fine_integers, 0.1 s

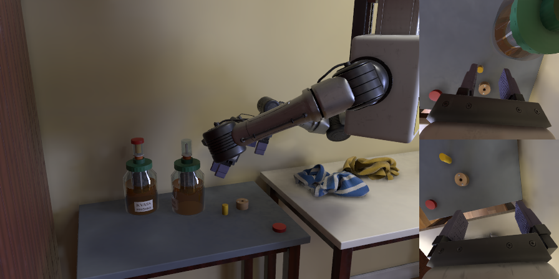R 502 -94 206, 20 22 -96, 74 -68 0, 94. L 536 126 169, 26 34 -90, 79 -62 0, 44. Camera -227 1241 715, 56 -78 -30, -82 -58 -2
50211,-9410,20636,-27389,-12020,-4087,9400,53617,12587,16872,-26010,-12657,-5828,4394

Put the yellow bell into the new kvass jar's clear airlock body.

50233,-9416,20660,-27392,-12021,-4094,9400,51976,12502,13343,-26978,-13127,-3704,4394
